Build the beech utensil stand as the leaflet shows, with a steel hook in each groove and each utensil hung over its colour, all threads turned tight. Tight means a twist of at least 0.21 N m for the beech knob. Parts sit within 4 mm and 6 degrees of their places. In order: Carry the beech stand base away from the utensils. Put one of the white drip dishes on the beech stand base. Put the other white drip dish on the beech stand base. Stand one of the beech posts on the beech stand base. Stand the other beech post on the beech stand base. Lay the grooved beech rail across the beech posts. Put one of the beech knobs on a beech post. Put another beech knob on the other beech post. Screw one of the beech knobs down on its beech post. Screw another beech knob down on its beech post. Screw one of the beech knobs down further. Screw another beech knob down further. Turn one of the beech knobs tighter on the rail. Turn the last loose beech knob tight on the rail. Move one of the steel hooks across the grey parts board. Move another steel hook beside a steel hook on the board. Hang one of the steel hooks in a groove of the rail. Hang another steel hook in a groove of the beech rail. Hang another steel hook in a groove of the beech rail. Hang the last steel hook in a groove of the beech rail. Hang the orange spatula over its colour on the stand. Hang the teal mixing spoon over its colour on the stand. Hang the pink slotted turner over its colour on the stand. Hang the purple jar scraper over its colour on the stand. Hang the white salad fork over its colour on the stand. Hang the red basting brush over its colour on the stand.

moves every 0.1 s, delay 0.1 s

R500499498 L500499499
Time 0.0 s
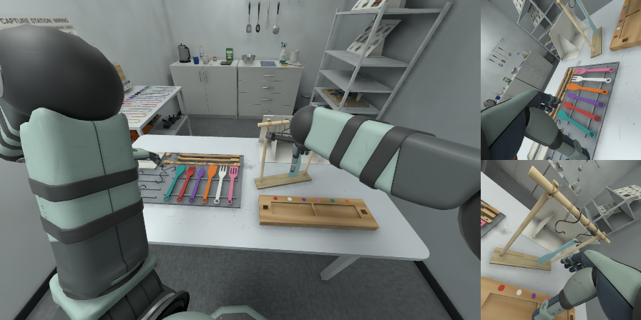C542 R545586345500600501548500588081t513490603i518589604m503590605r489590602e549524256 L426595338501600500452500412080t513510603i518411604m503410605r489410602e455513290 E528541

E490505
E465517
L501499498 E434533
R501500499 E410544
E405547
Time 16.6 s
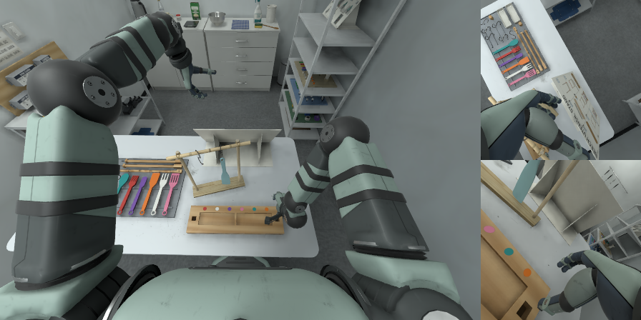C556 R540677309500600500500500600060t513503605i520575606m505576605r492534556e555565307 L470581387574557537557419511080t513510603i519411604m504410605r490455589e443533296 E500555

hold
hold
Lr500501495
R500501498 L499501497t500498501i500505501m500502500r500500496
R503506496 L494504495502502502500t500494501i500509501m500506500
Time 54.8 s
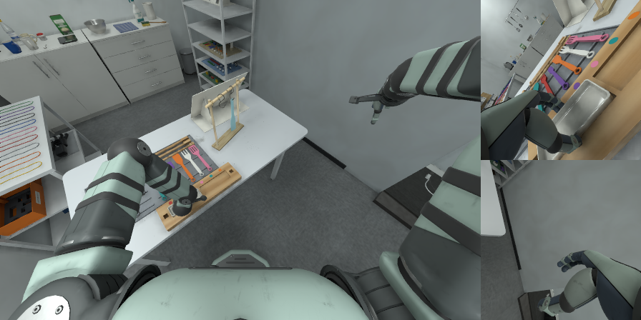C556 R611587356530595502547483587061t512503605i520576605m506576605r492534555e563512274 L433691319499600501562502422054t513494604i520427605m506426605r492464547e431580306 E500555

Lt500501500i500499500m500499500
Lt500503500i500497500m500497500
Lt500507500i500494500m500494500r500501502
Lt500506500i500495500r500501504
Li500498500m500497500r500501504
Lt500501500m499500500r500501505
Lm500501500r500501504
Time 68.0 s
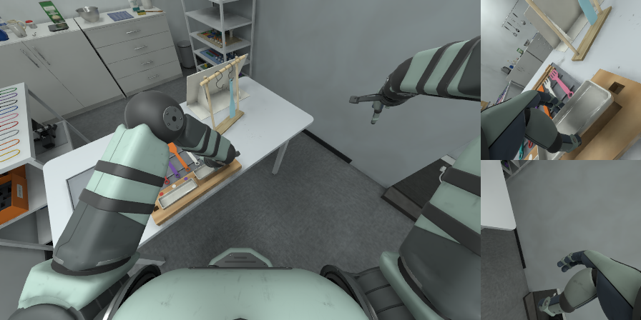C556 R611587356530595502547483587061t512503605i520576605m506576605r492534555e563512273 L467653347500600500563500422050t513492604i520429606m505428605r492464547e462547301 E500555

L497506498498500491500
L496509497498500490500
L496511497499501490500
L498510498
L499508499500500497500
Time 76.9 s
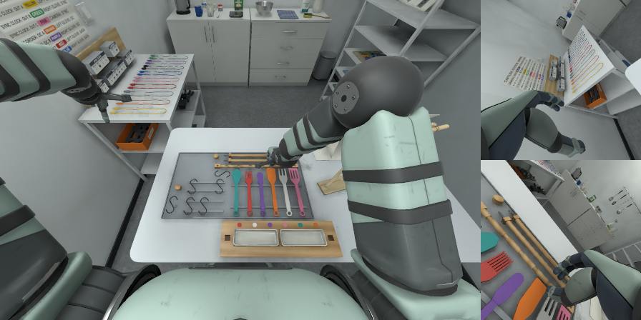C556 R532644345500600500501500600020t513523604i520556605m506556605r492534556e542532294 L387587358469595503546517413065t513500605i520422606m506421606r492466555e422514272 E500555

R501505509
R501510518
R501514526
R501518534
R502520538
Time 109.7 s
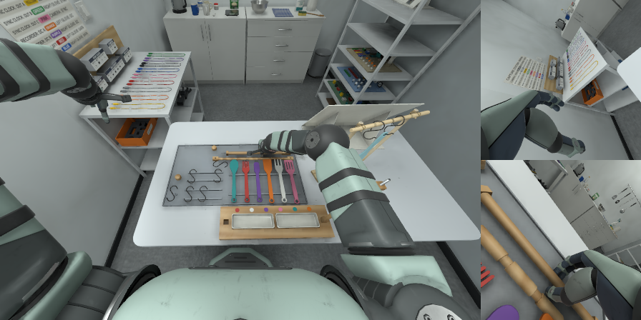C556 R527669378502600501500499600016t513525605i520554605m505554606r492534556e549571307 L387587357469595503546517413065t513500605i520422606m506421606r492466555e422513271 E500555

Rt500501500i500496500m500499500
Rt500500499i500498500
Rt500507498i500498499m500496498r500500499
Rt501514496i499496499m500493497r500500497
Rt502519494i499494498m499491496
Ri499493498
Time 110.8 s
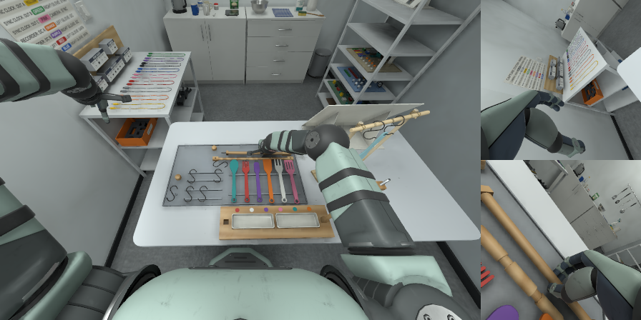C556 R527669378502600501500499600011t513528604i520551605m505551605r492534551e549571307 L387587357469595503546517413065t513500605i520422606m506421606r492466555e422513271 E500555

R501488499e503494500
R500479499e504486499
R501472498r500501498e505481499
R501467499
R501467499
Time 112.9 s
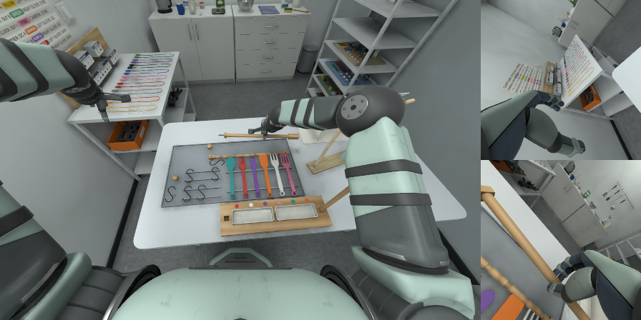C556 R526636377501600501500499600011t513528605i520551605m505551605r491536547e552545297 L387586357469595503546517413065t513500605i520422606m506421606r492466555e420513269 E500555

B468545436
B471540442
B477531455
B485519471
R503500500500500500500 B494507488
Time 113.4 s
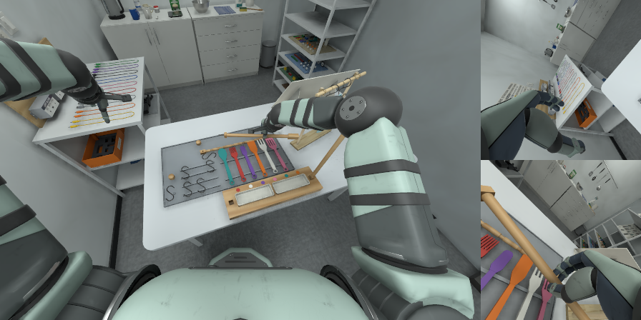C556 R527635379502600501500499600011t513528605i520551605m505551605r491536547e554546302 L388587358469595503546517413065t513500605i520422606m506421606r492466555e423514273 E500555

hold
hold
hold
hold
hold
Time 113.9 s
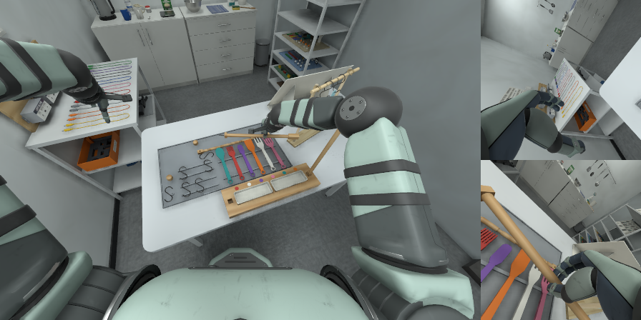C556 R527636378502600501500499600011t513528605i520551605m505551605r491536547e552546301 L387587357469595502546517413065t513500605i520422606m506421606r492466555e422513270 E500555

hold
hold
hold
hold
R501498498
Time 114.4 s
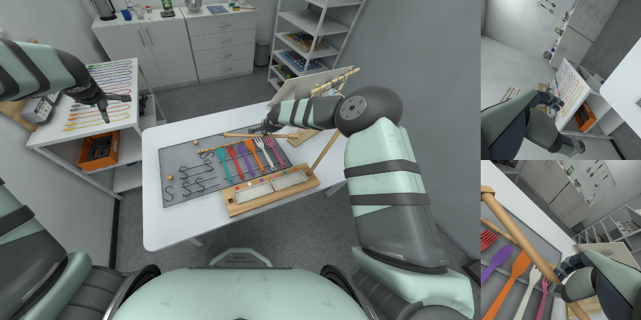C556 R527636378502600501500499600011t513528605i520551605m505551605r491536547e553546302 L387587357469595503546517413065t513500605i520422606m506421606r492466555e422513271 E500555

R499495494498498503500t500517494m500492497
R498493490496497507500
R498491487494496510500
R497490485493495511500
R497489484493494512500
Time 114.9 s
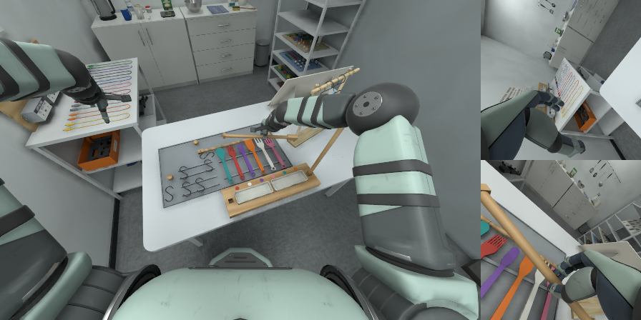C556 R526633374491599494495505600011t512528604i520551605m506551606r491536547e561543300 L387587357469595503546517413065t513500605i520422606m506421606r492466555e422513271 E500555

R496489483492494512500
R496488483492494512500
R495489484493494512500
R496490484493495512500
R496490484493495512500
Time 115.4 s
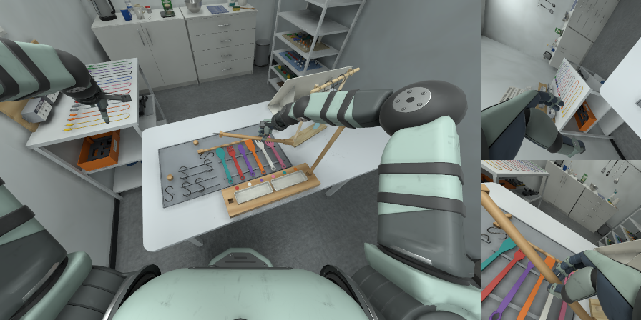C556 R522627365472594480481516597011t512528604i520551605m506551606r491536547e572542297 L387587357469595503546517413065t513500605i520422606m506421606r492466555e422513271 E500555

R496490484493495512500
R495491483493495512500
R495492482494495513500
R495492482494495513500
R496493483494496514500
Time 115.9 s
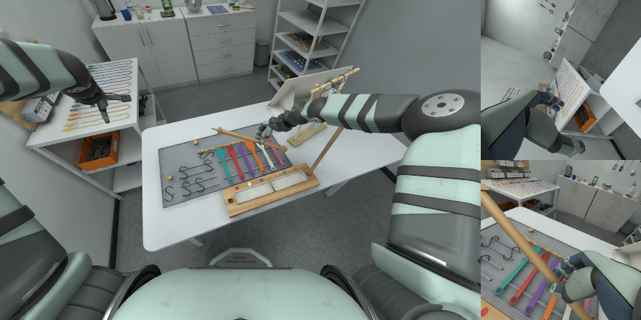C556 R519622356454582465468521592011t512528604i520551605m506551606r491536547e582545294 L387587357469595503546517413065t513500605i520422606m506421606r492466555e422513271 E500555

R495493483495496514500
R495494482495497514500
R494494482496497514500
R494496481496498514500
R495496481496498514500
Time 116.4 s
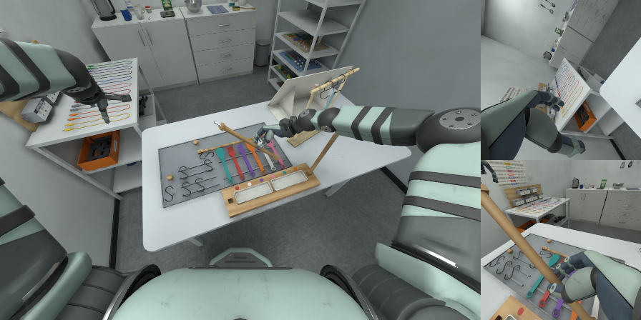C556 R515619347438565455457519588011t512528604i520551605m506551606r491536547e592552292 L387587357469595503546517413065t513500605i520422606m506421606r492466555e422513271 E500555

R494496481496498515500
R494497481497498515500
R494497481497499515500t502517494m499491496
R494498481498500515500
R494498480498500515500
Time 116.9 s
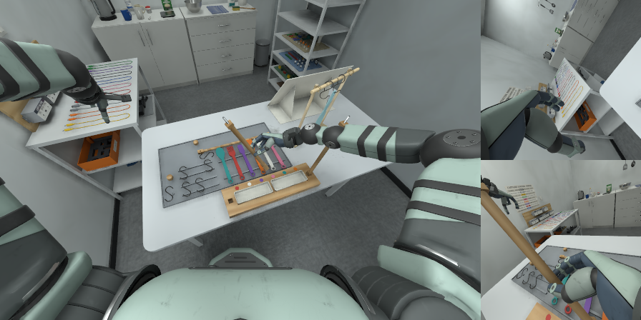C556 R512617337425543450450512586011t512528604i520551605m506551606r491536547e599562289 L387587357469595503546517413065t513500605i520422606m506421606r492466555e422513271 E500555

R494499480498500515500
R494500480499501515500
R493501479499502515500
R493501478499502515500
R493501479500503515500
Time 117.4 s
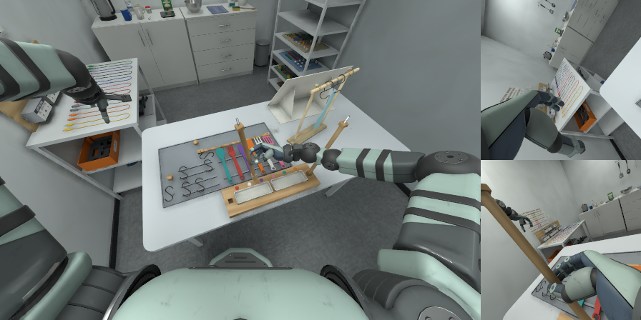C556 R508617327415520451450500586011t513528604i520551605m505551606r491536547e604574286 L387587357469595503546517413065t513500605i520422606m506421606r492466555e422513271 E500555

R493503479501504514500
R493504479501504514500
R493504479501505515500
R493505479501505515500e497533495
R493505479501505514500
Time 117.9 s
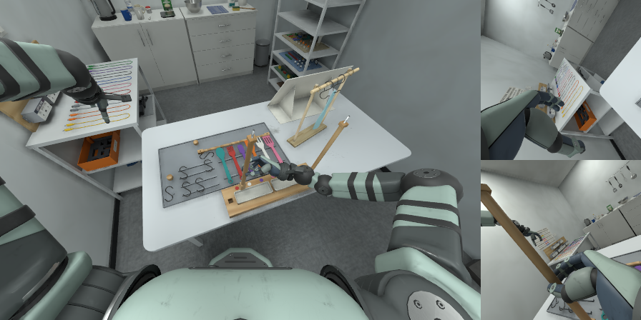C556 R504618317409497458458486590011t513528604i520551605m505551606r491536547e604588284 L387587358469595503546517413065t513500605i520422606m506421606r492466555e422513271 E500555

R493505478501505514500
R493508479501505513500
R494513482501504512500
R496515489500502507500
R498514495500501503500
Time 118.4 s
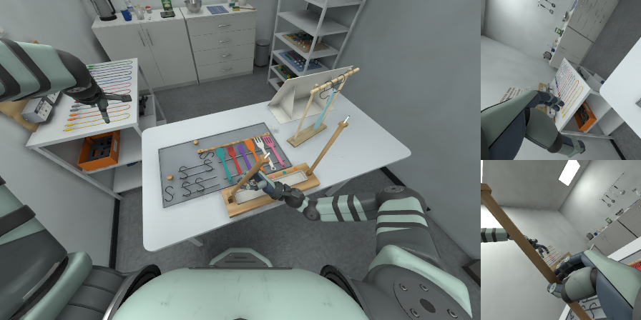C556 R500623307409477465470476592011t513528604i520551605m505551606r491536547e598604282 L387587358469595503546517413065t513500605i520422606m506421606r492466555e422514272 E500555

R500508498
hold
hold
hold
R500501500501498499500
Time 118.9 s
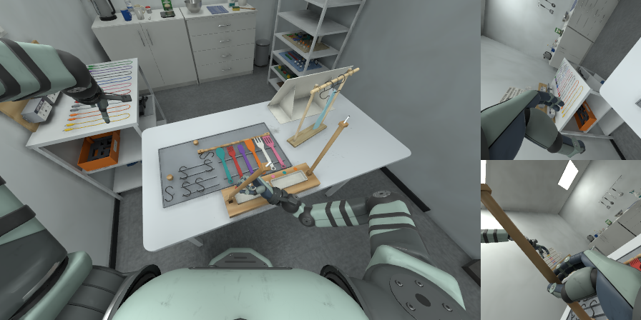C556 R500626307409476465471476592011t513528604i520551605m505551606r491536547e597606281 L387587358469595503546517413065t513500605i520422606m506421606r492466555e422514272 E500555

R499503501502496498500
R499505501503495498500
R499506501503495498500
R500505500
R500503499
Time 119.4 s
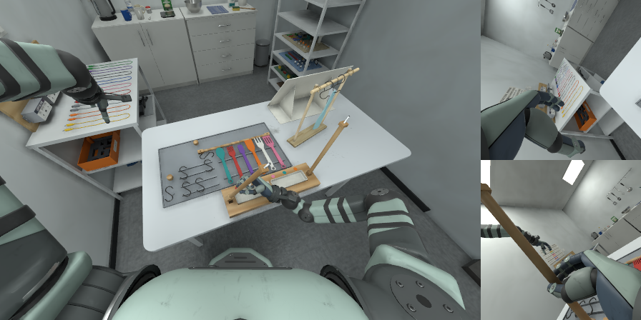C556 R500629307412480458463474589011t513528604i520551605m505551606r491536547e596606283 L387587358469595503546517413065t513500605i520422606m506421606r492466555e422514272 E500555

hold
R500500499t503517494
hold
hold
hold
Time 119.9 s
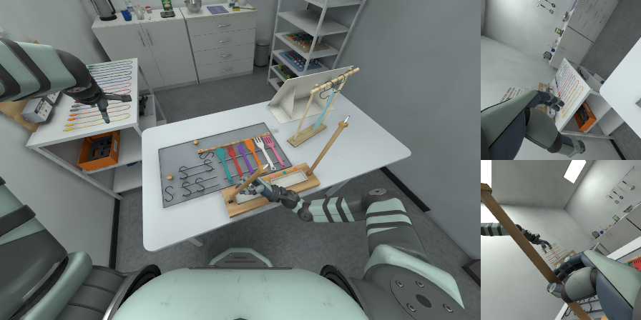C556 R500629307412480458463473589011t513528605i520551605m505551606r491536547e596606283 L387587358469595503546517413065t513500605i520422606m506421606r492466555e422514272 E500555

hold
R500500499
R500501499
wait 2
R500499499
R501497499
R504498497
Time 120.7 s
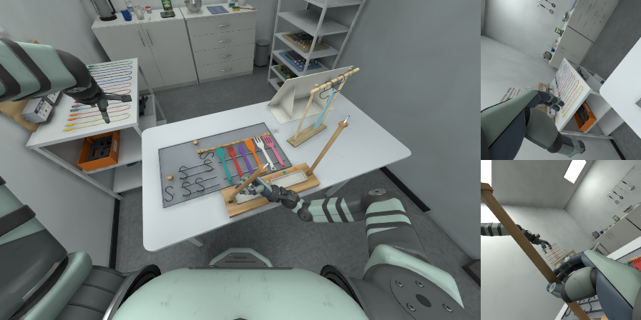C556 R500629307412480458463474589011t514528605i520551605m505551606r491536547e596606283 L387587358469595503546517413065t513500605i520422606m506421606r492466555e422514272 E500555

R508499495
R510500494
R509500495500500499500
R501499499498500495500
R492498503496499491500
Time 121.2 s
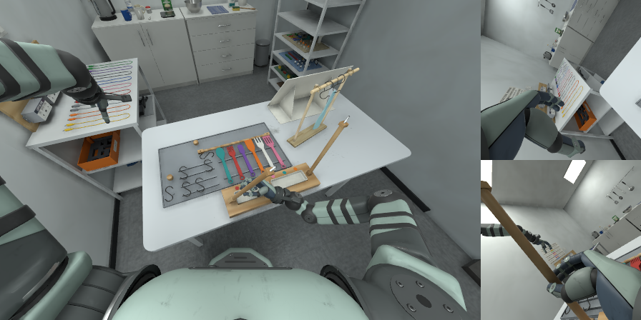C556 R504630306411481458463474589011t513528605i520551605m505551606r491536547e599604282 L387587358469595503546517413065t513500605i520422606m506421606r492466555e422514272 E500555

R487497505495499489500
R485497505495500489500
R484498505496500489500
R485499505496500490500
R487500505496500491500
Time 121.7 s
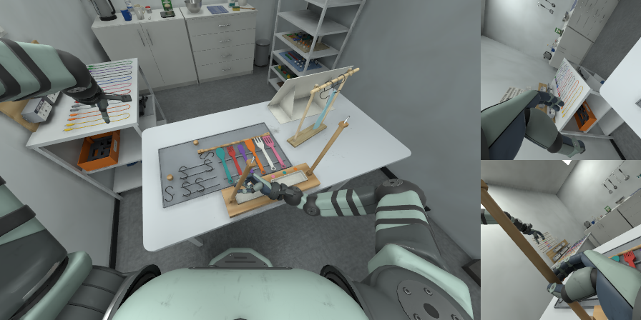C556 R496629309409495459459489591011t513528605i520551605m505551606r491536547e598595287 L387587358469595503546517413065t513500605i520422606m506421606r492466555e422514272 E500555

R489501504497500493500
R493501502
hold
hold
R501498499500500500500
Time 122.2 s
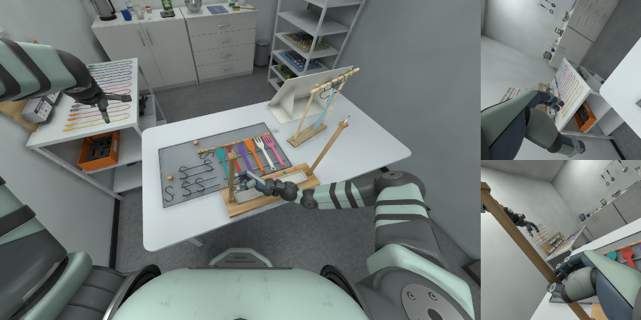C556 R492629311409500459459496591011t513528605i520551605m505551606r491536547e597592289 L387587358469595503546517413065t513500605i520422606m506421606r492466555e422514271 E500555

hold
R500499499
R498502499499500499500
R497505500499500498500
R496507501499500497500
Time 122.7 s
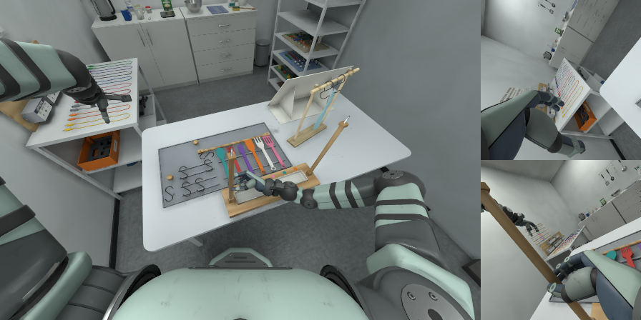C556 R492630311409501459459497591011t513528605i520551605m505551606r491536547e596592289 L387587358469595503546517413065t513500605i520422606m506421606r492466555e422514272 E500555

R497508501
R498508500
R500506499
R500504499
Rt501517494
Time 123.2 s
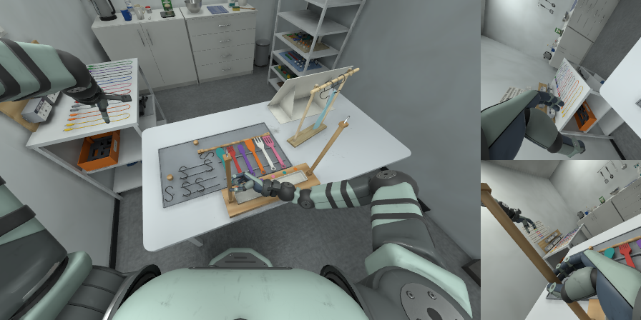C556 R491633312409502459459498591011t514528605i520551605m505551606r491536547e595594290 L387587358469595503546517413065t513500605i520422606m506421606r492466555e422514272 E500555

R501502499
hold
Rt500513495i499495498m500493497 L501500499t500498500m500501500
Rt500505499i500498500m500498499 L505503499t500495500i500504500m500505500
Rt500499500i500501500m500501500 L510507498500501499500t500492500i500507500m500508500
L519514498500502497500t500489500i500510500m500511500
Rt500499500i500501500m500501500 L527522497499502496500t500488500i500510500m500511500
